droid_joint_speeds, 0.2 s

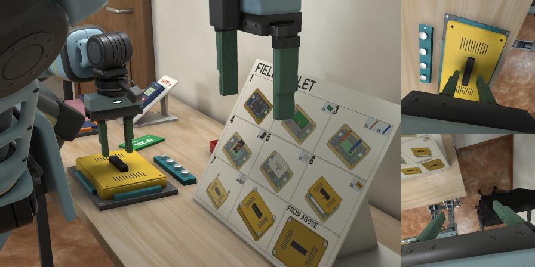R joints 45 132 18 102 138 -103 22, 364 -404 1102, -1 -1 -100, 0 -100 1, 110. L joints 122 60 -73 131 97 -102 -18, 405 249 838, 0 0 -100, -100 -1 0, 40. Torso joints 251. Base. Camera 21 -1011 1283, 40 87 -31, 90 -43 -3

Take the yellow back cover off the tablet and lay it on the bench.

[0.00, 0.00, 0.00, 0.00, 0.00, 0.00, 0.00, 0.00, -0.11, 0.02, -0.05, 0.01, -0.14, 0.08, -0.04, 0.63, 0.000, 0.000, 0.000, 0.00]
